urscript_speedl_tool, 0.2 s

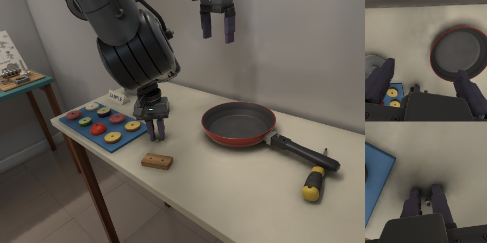R -133 463 714, 0 100 0, 100 0 -5, 20. L 84 213 853, 0 100 0, 56 0 -83, 94. Base. Camera 475, -6 51 86, 99 12 0

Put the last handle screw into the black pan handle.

speedl(in_tool([0.000, 0.000, 0.000, 0.00, 0.00, 0.00]), a=5) # right
rq_move(214) # right
speedl(in_tool([0.000, 0.000, 0.000, 0.00, 0.00, 0.00]), a=5) # left
rq_move(0) # left
set_base([0.000, 0.000, 0.00])
